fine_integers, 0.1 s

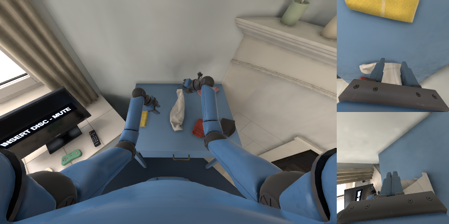R 720 -81 368, 49 59 -64, 0 -74 -67, 5. L 610 76 257, 14 -41 -90, 99 -1 16, 44. Base. Head 0 56. Camera 101 0 987, 56 0 -83, 0 -100 0
71952,-8057,36813,-23374,2387,-6142,490,61032,7574,25658,19681,18762,-2619,4420,0,0,0,-1,9812

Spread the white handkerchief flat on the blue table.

71949,-8064,36814,-23373,2386,-6140,47,62922,7222,25689,17887,19885,-3183,4420,-14,-10,-3,0,9818
